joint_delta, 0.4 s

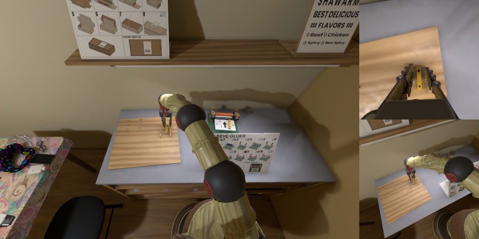R joints -36 52 21 54 0 52 28, 652 450 47, 1 0 -100, 15 -99 0, 32. Torso joints 268. Base. Camera 54 215 931, 60 13 -79, 22 -98 0

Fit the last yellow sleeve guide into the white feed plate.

R500508504498500487500500 B500500500
